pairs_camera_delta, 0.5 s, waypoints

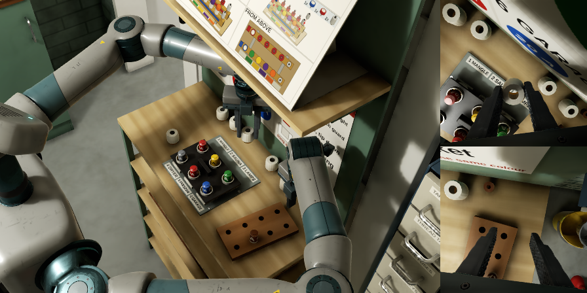R 205 170 1302, 8 60 80, 55 64 -54, 56. L 80 -39 1447, 4 63 78, 99 9 -13, 37. Base. Camera 1202, -1 -64 -77

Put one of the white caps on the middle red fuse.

R: position x=+0 y=+0 z=+0 rotation rx=-0.1 ry=+0.0 rz=+0.0 | L: position x=-43 y=+12 z=-25 rotation rx=-3.9 ry=-41.5 rz=-49.6 grip=-10 | base forward=+0 left=+0 turn_left=+0.0
